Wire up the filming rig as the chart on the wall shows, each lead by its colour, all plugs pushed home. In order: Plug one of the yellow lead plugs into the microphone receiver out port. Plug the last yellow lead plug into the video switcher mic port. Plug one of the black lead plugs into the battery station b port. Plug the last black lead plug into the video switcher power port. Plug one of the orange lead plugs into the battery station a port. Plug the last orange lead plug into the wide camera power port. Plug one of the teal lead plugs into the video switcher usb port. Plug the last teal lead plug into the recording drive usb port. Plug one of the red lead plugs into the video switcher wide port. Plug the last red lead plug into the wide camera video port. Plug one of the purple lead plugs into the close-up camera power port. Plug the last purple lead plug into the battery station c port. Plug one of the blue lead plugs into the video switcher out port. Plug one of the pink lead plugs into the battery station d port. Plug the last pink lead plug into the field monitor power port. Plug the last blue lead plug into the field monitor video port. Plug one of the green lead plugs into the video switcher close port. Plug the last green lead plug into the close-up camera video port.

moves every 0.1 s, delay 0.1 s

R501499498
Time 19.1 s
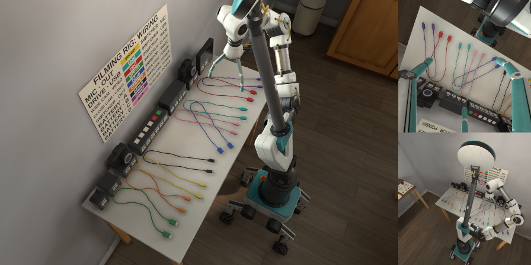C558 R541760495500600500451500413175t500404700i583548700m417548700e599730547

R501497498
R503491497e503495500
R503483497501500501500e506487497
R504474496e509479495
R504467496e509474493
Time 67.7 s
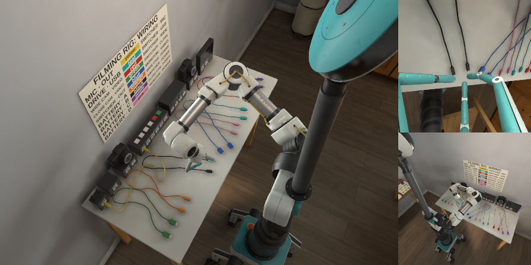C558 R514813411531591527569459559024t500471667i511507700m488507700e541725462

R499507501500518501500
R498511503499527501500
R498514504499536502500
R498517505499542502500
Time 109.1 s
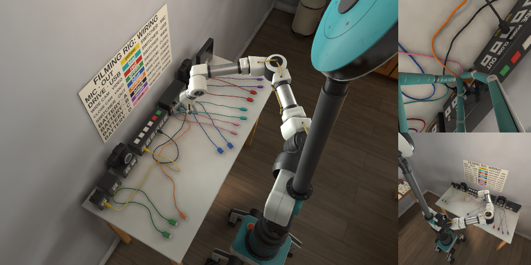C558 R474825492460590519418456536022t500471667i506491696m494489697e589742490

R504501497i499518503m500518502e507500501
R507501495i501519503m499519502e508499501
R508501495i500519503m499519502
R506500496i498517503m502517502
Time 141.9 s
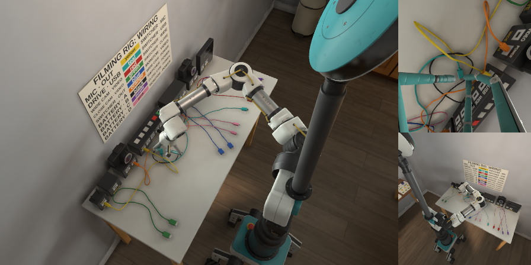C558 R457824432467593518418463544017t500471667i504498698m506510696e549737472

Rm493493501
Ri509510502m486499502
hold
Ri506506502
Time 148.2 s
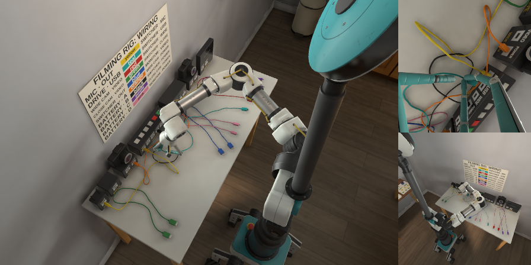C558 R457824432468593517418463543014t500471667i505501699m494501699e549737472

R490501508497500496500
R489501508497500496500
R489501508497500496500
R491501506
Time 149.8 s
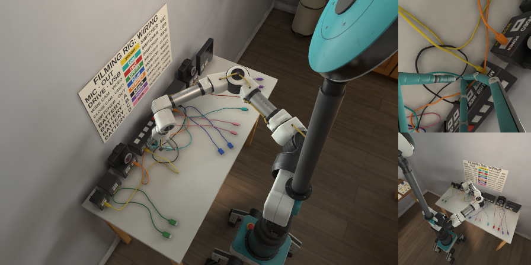C558 R450826437474596513415471544014t500471667i506499699m494499698e546741471

Ri491507497m509507498
Ri489508496m512508497
Ri486508495m515508496
Ri483507495m517508496
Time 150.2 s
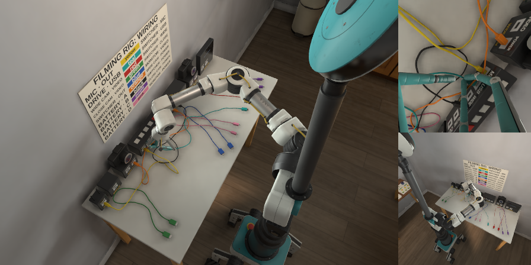C558 R450826437474596513415471544015t500471667i506502698m494501698e546741470

hold
hold
R496498502
R494498503
R492497504
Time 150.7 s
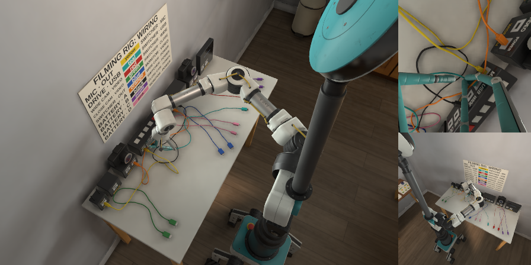C558 R450826437474596513415471544015t500471667i507504698m495503698e546741470

R491497504
R490496505i492497499m504499499
R490497505i489497499m506500499
R491497505i486501499m508504498
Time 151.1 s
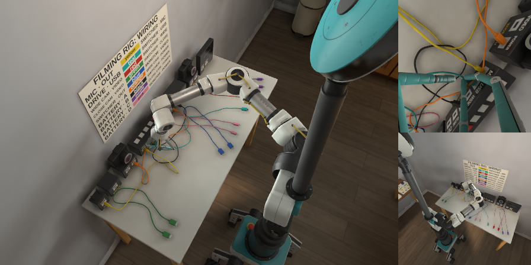C558 R448825438474596513415471544015t500471667i506497698m494496698e545741470

R492498505i484509498m512512498
R491498505i487511498m512512498
R490499506i490513498m513511498
R490499506
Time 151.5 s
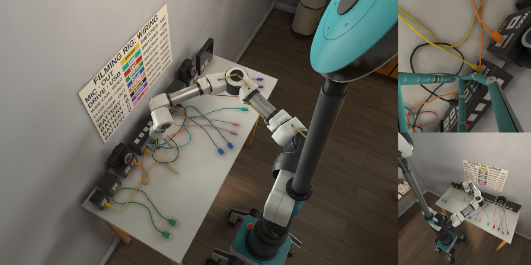C558 R447825439474596512415471544017t500471667i504495698m492495698e544741469

R490499506i499511500m507511500
Ri498517500m508514501
R494499503i500519501m506515502
R500500500i502520502m504516503
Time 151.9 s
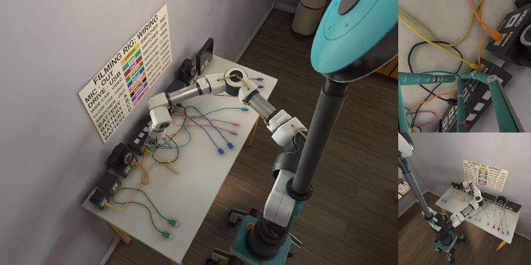C558 R446825439475596512415472544020t500471667i506492696m494491696e543742469

R505501497i503520504m502517504
R508501495i502520505m500518504
R508501494
R506500495
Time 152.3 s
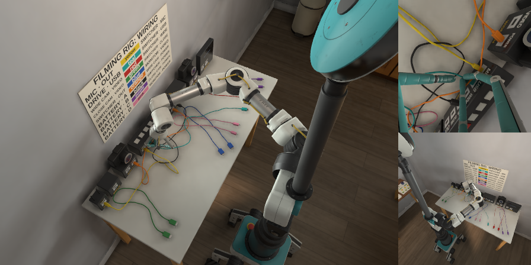C558 R448825438474596513415471544015t500471667i507501698m494500699e545741470

R504500497i493499500m506501497
Ri490494499m509497495
Ri488491497m512494493
Ri486489495m515492493
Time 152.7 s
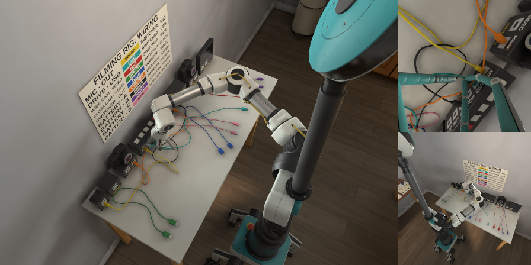C558 R449826438473595513415470544015t500471667i506504700m494503698e546741470

Ri484489492m517492493
Ri492498496m507499499
Ri496503497m502503501
Ri497504498m500504502
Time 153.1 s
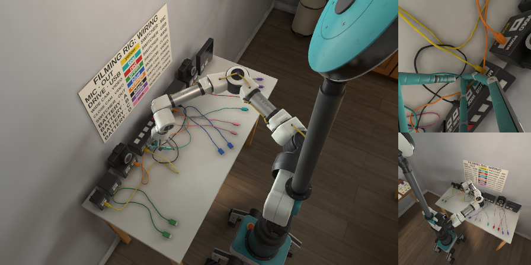C558 R449826438473596513415470545013t500471667i506497699m498498696e546741470

Ri498503499m500503501
hold
R501499499m501502500
R502499498
hold
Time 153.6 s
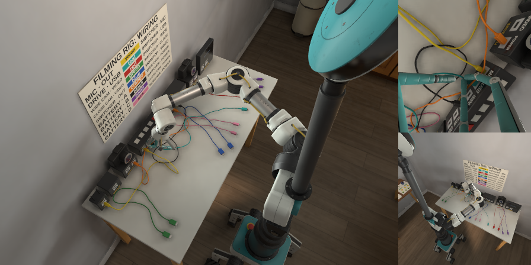C558 R450826437473596513416470545013t500471667i506501699m496500698e546741471

Ri497500499
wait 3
Ri506505501m493505502
hold
Rm493506502
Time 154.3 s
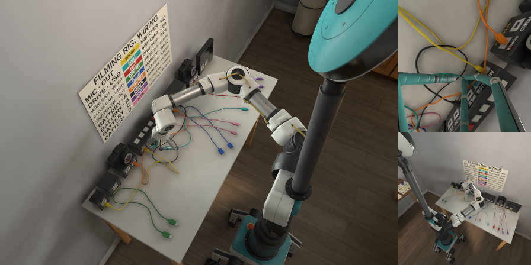C558 R450826437473596513416470545015t500471667i507503699m494502698e546741471

Ri501501500m498502500
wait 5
R501497498
R502495498
R505489496
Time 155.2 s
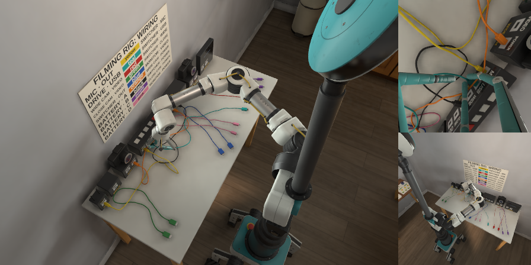C558 R450826437473596513415470545024t500471667i511507700m489507699e546741471

R509483495
R516478496501504499500
R523475499501510499500
R534478505501520500500
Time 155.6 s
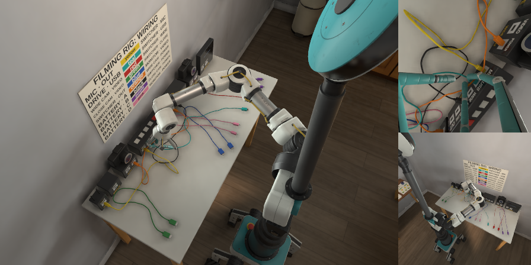C558 R453821436474596514416470546024t500471667i511507700m489507699e548737472

R543482512501529500500
R553489520501538500500
R558494526501545500500
R561498529501549500500e528491514
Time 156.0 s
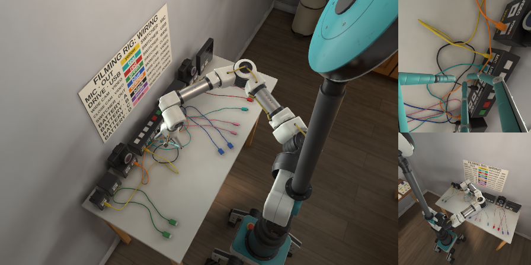C558 R467816441479595522435470570024t500471667i511507700m489507699e556733476

R561500531502551500500
R561501532502552500500
R561501533502552500500
R561502535502552499500
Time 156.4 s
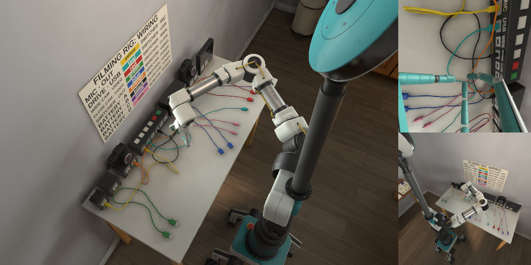C558 R487816452494595531482468593024t500471667i511507700m489507699e565731480

R561502536502552499500
R561502536502552499500e537508515
R561502537502552499500e542507515
R561502538502552498500
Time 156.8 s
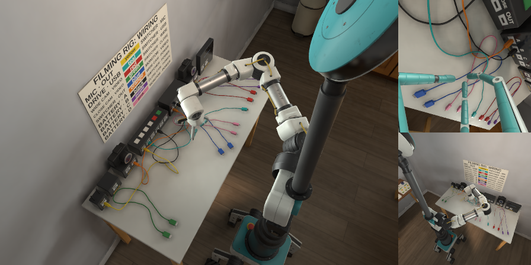C558 R508817464512594531535467588024t500471667i511507700m489507699e578733485

R562502539502552498500
R562503539501551498500
R564504540501551498500
R565506541501551498500
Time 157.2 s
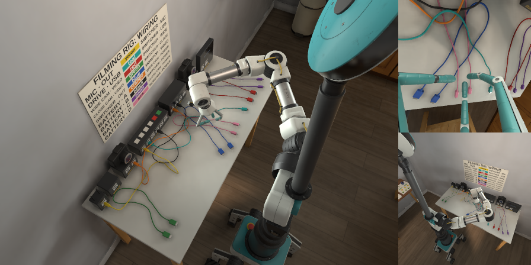C558 R526818475527594522573465560024t500471667i511507700m489507699e590736489

R564509541501551498500e559517504
R560510538501547498500e556517501
R554510533501542498500
R542508525501532498500
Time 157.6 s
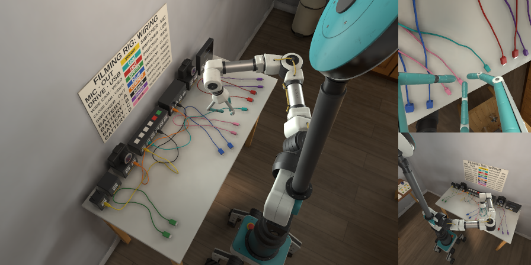C558 R547820487536593504593464512024t500471667i511507700m489507699e609742491

R530506517501523498500
R517502509500513499500
hold
hold
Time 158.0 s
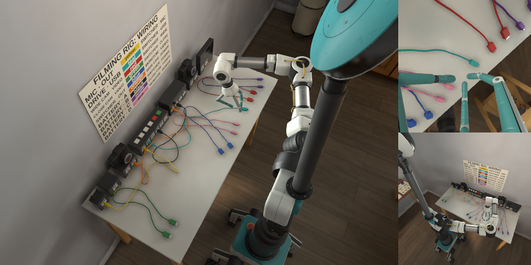C558 R559823494537593492591462482024t500471667i511507700m489507699e621746490

R501499499
hold
hold
R501503505
R502509513501499500500
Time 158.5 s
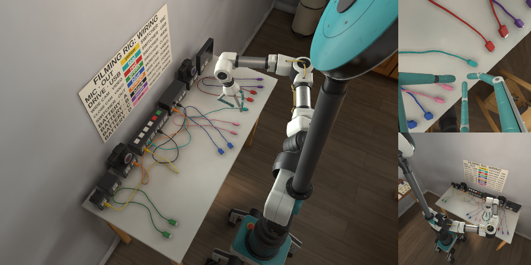C558 R559823494537593492591462482024t500471667i511507700m489507699e621746490

R503517522501498500500
R503522527501497500500
R503523522
R503520514
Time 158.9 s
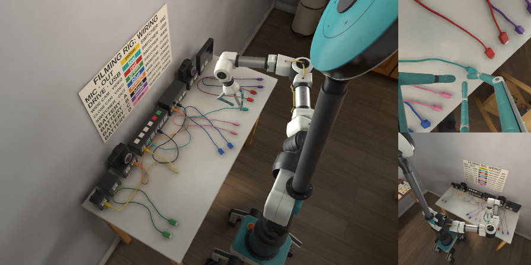C558 R560829501537593493591462483024t500471667i511507700m489507699e620747490

R504515506
R504510501
R504505499
hold
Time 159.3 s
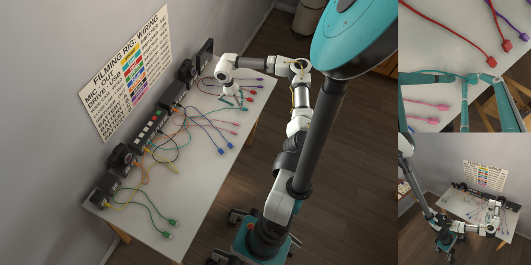C558 R561834504537593494591462484024t500471667i511507700m489507699e620749490

R502500498
hold
hold
hold
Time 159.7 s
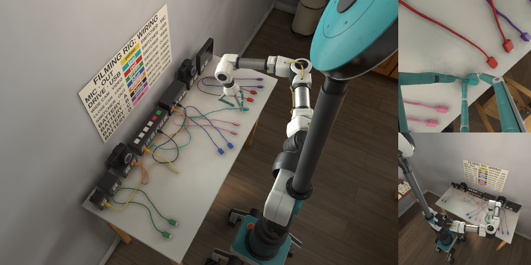C558 R561835504537593494591462484024t500471667i511507700m489507699e620749490

Ri492495498m509495498
hold
hold
Ri491496498m508496498
Ri487495497m512494497
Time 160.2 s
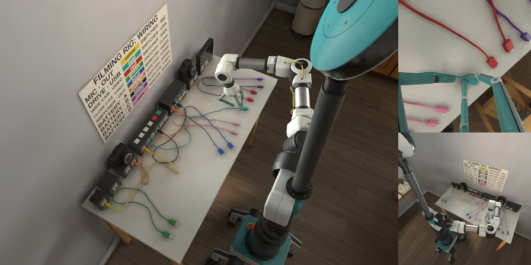C558 R561835504537593494591462484017t500471667i508503699m493503699e620749490

Ri483494495m515493495
Ri480494493m519493493
Ri478495491m521493491
R500500499i478497491m522495491
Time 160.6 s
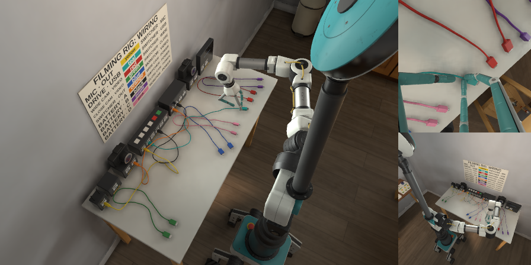C558 R562834504537593494591462484015t500471667i506501700m494502700e620749490

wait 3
R500499499
R500497499
R500495499
R499489497
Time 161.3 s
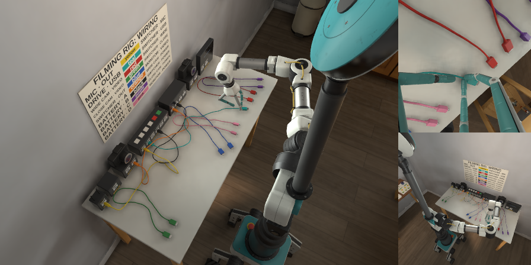C558 R561834504537593494591462484015t500471667i506501699m494502699e620749490

R498484494500502501500
R492479486500505501500
R485476477501510502500
R476476463501516503500e491492501
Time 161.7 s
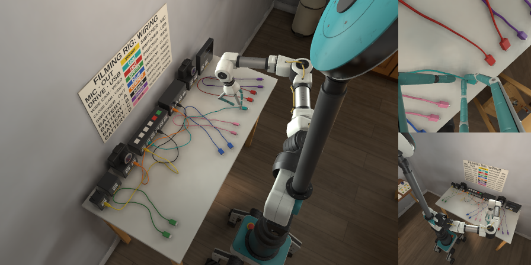C558 R560830502536593493591463481015t500471667i506501699m494501699e620748490

R468478451502521505500e489492501
R462480440502525507500e489492501
R458483434503526508500e488493501
R456485430503524508500e482494502
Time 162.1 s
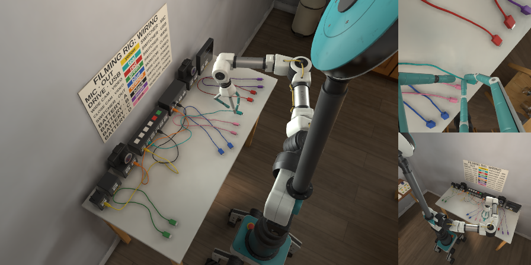C558 R551824489530595489587468464015t500471667i506501699m494501699e618746490

R455488428504521508500e474491501
R455491428503517507500e465490501
R454493427503513506500
R454497427502510504500
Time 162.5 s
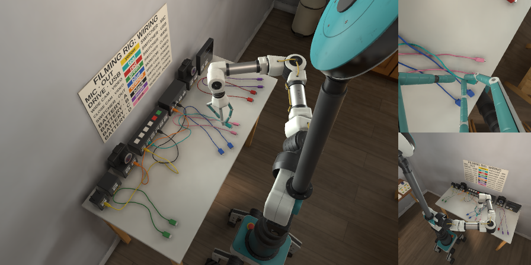C558 R534820464518598487578478441015t500471667i506501699m494501699e606741491

R452498427501509502500
R452498427500508501500e434488490
R453497427499508501500e432487485
R453497427499508501500
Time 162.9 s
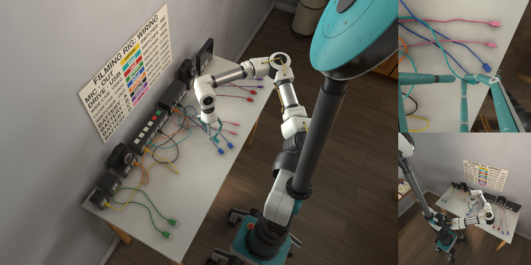C558 R518820441515598488572481433015t500471667i506501699m494501699e584737488

R453498427499508501500
R452498427500508501500
R452498427500508501500
R452498427500507501500
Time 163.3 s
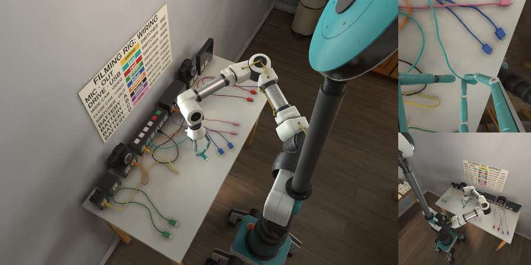C558 R503819418513598486566481427015t500471667i506501699m494501699e561734479

R453498427499507501500e437498458
R453498428499507501500e440498454
R453498428499508501500e443499450
R453498428500508501500e446500446
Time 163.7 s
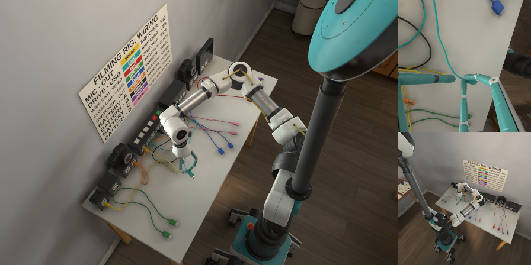C558 R487819396512598485560481422015t500471667i506501699m494501699e540733464

R452498427500508501500
R452498427500508501500
R453499427499507501500
R455499429499505501500
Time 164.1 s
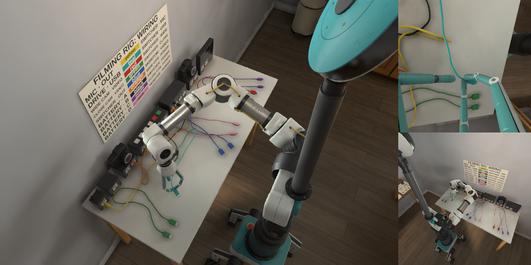C558 R474819375511598484553481418015t500471667i506501699m494501699e528733449

R458498432500501501500
R465497440500492501500
R473497449500480501500
R485497462500464501500
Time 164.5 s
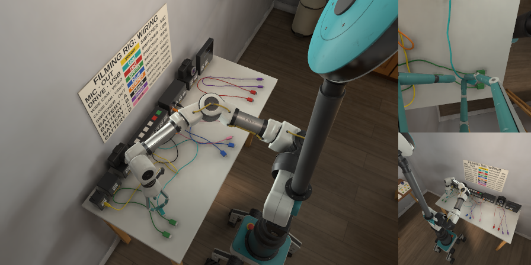C558 R459818352512598484554481418015t500471667i506501699m494501699e514738422

R495497472500452501500
R503498480500442501500
R509498485500437501500
R512498488500435501500
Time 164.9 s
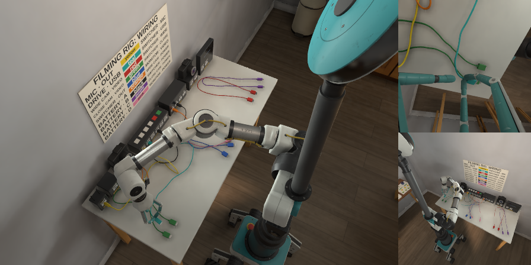C558 R457818343517598492588481456015t500471667i506501699m494501699e510740408

R514498491500434500500
R515499494501434500500
R516499497501434500500
R516499500501433500500
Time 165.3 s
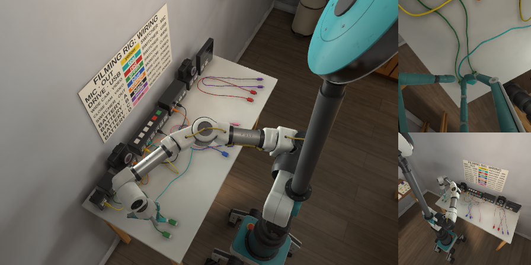C558 R461818342518598505595481525015t500471667i506501699m494501699e510739402

R516499503501433499500
R512499507501433499500e503488507
R507499509500437499500e503489511
R503499508500454499500
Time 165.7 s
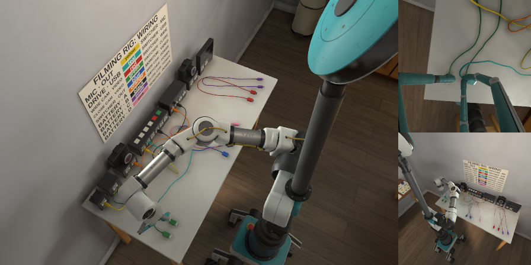C558 R465818343511598516560481577014t500471667i506501699m494501699e510736403

hold
hold
R501499500
hold
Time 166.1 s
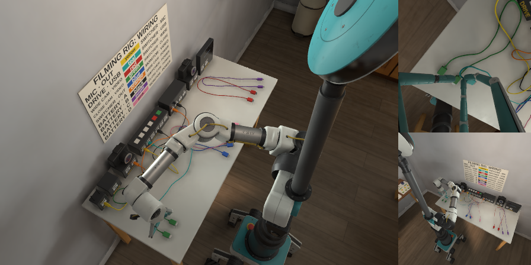C558 R465818346505598519526480595014t500471667i506501699m494500699e511734405

hold
hold
R491499509501479500500
R479499519502459500500
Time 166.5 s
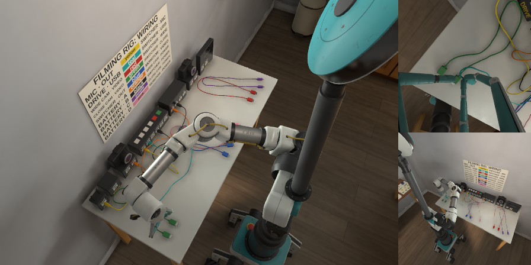C558 R465818346505598519525480595014t500471667i506501699m494500699e511734405

R463499529504442501500
R452500534507436502500
R445502537509435504500
R442503538510437505500
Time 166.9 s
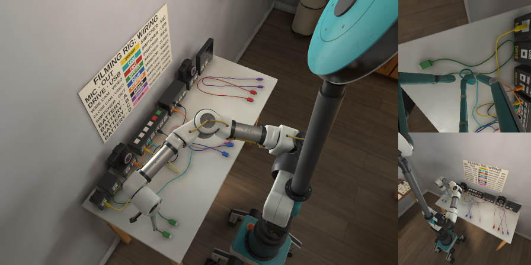C558 R450818356488597523459475588014t500471667i505501699m494500699e512733410

R445505537509444506500
R449508534507454506500
R459510528505467506500
R468511521503479505500
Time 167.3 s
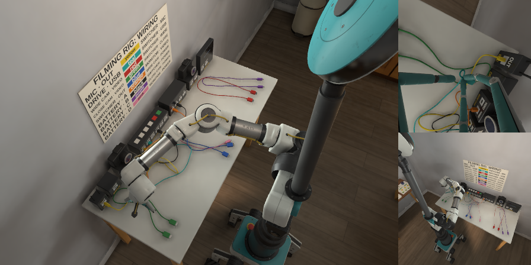C558 R431820367471594519422465552014t500471667i505502699m494500699e513736417

R478510513502489503500
R486508508501495502500
R492504503
R497502501
